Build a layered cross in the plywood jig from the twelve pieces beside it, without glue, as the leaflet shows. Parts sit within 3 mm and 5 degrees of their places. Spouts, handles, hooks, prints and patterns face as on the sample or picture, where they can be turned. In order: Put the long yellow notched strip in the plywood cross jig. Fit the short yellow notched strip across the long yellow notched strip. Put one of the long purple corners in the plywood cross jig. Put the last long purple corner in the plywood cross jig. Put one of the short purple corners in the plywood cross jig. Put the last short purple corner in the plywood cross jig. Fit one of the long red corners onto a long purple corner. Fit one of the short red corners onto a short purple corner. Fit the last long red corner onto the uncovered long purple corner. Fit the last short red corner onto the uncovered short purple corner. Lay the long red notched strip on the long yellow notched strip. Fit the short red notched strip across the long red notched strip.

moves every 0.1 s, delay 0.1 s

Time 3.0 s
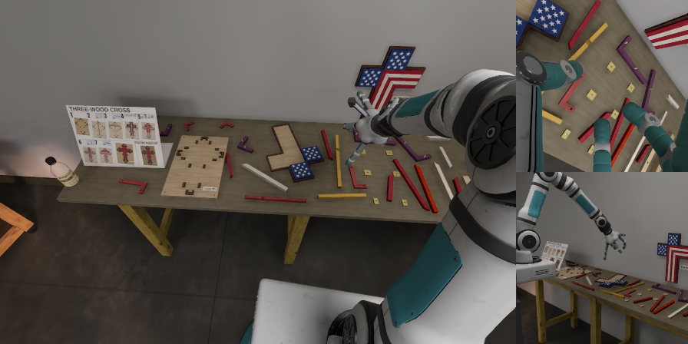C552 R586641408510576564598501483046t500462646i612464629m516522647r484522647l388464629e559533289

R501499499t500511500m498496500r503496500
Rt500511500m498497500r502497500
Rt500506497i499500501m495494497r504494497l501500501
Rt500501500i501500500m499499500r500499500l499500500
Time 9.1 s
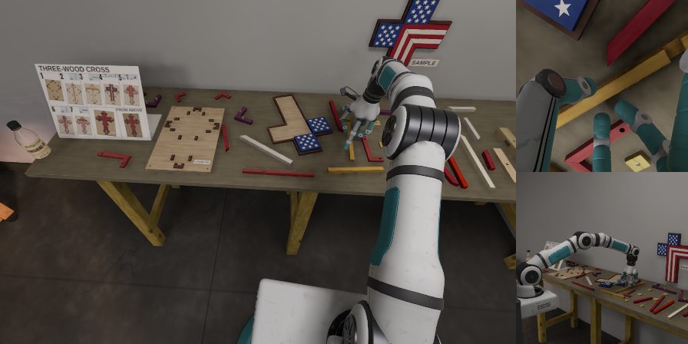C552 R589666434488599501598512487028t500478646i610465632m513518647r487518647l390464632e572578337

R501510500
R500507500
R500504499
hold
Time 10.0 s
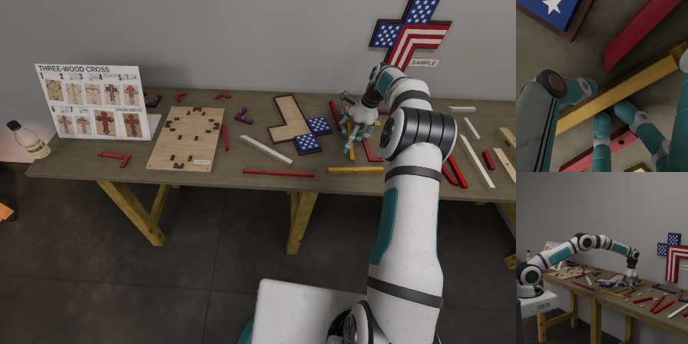C552 R589670434488599501598512487023t500481647i610465632m511516647r488516647l390465632e572580338

Rt500505500m497496500r503495500
Rt500505500m497496500r503495500
Rt500503500m497495500r504495500
Rt500506496i502499498m497495496r504495496l498499498
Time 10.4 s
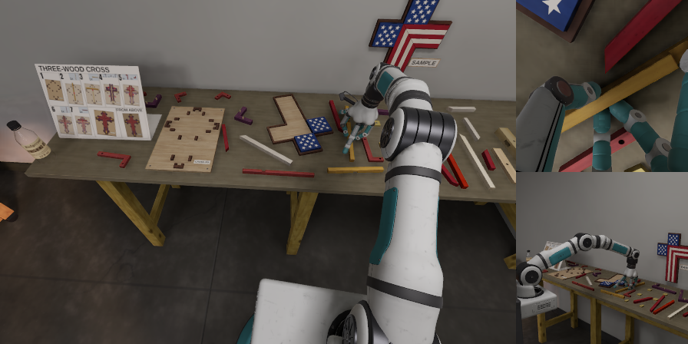C552 R589670434488599501598512487015t500484648i610464632m509513648r491512648l390464632e572580338

Rt500519487i500499500m490486488r510486488l500499500
Rt500530477i497501503m485478480r515478480l503501502
Rt500531475i494502505m485477480r515476480l506502505
Ri493503506m486477481r514477481l506502505
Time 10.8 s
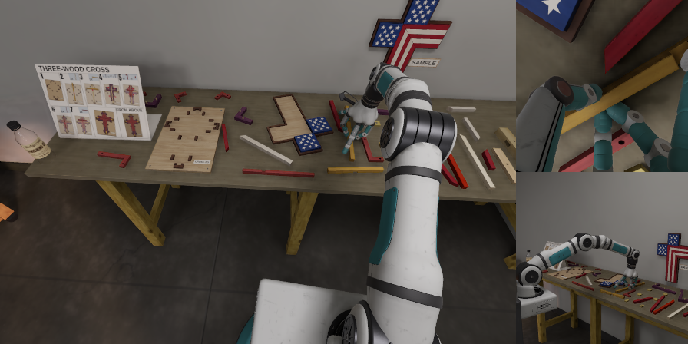C552 R589670434488599501598512487010t500487645i607465634m506511645r494511645l393465634e572580338

Rt500530477i494502505l506502505
Rt500529477i495501503m487477481r513476481l506502505
Ri497501502m487476481l504501503
Ri498501501
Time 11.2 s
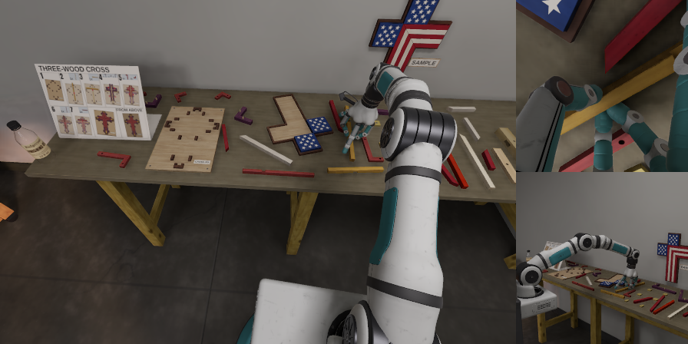C552 R589670434488599501598512487010t500487645i600467640m506511645r494511645l400467640e572580338

Ri495502503m488476481r512476481
hold
R500498500i495502503
hold
Ri497501502r511475481
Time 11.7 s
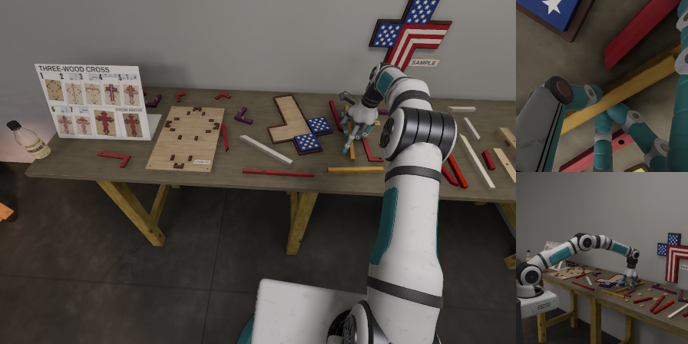C552 R589670434488599501598512487010t500487645i595469643m506511645r494511645l400467640e572580338

hold
hold
R500498499
R500495499m489475482
R500488499
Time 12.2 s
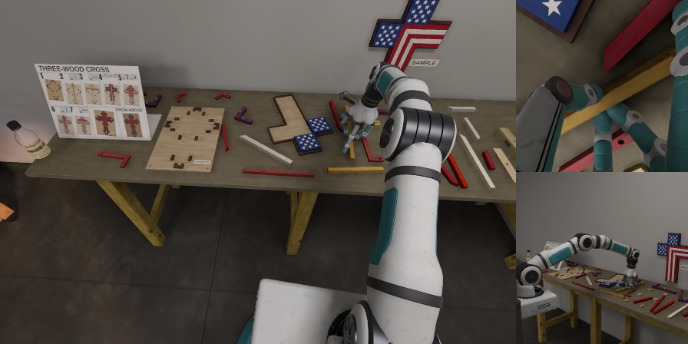C552 R589669434488599501598512487010t500487645i593470644m506511645r494511645l400467640e572580338

R500480498
R499466498
R495455497501501499500i501500499m490475481r510474481
R484455494505501498500
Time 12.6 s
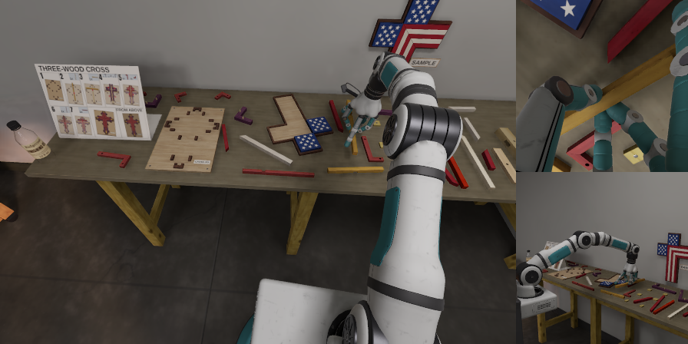C552 R588656434488599502598512487010t500487645i593470644m506511645r494511645l400467640e570574335

R472462489509501498500i500500499
R466470487513501498500i498500501
R465479487516502498500i497501501m491475481
R465486487518502498500
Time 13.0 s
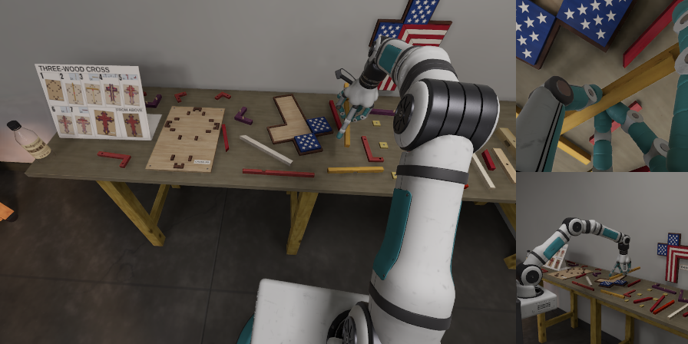C552 R575643430492598521598511487010t500487645i591470644m506511645r494511645l400467640e562553321

R464488486519502499500
R458489483522502500500
R453490481524502501500
R451493481521501503500i499500500r509474481
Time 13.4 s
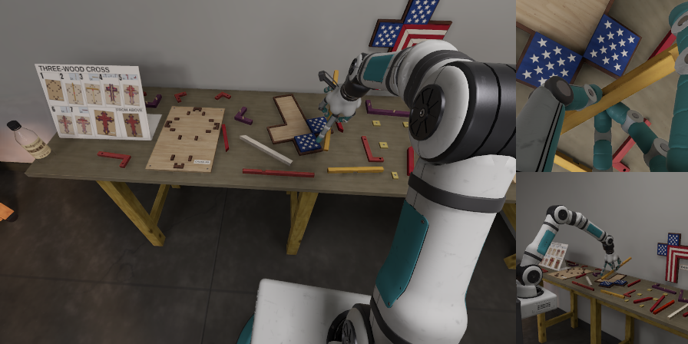C552 R557639424493586551598515488010t500487645i590471645m506511645r494511645l400467640e554538302

R453496482516500504500
R464498487510499503500
R476498491504499503500m492475482r508474482
R488499495
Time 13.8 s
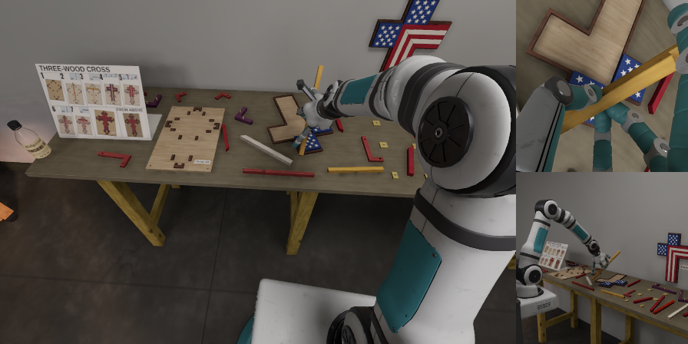C552 R541637419489576564597521491010t500487645i589471645m506511645r493510645l400467640e550534293

hold
hold
hold
Rt500530476m493474482 B502503501
R501498499501500500500 B507511504
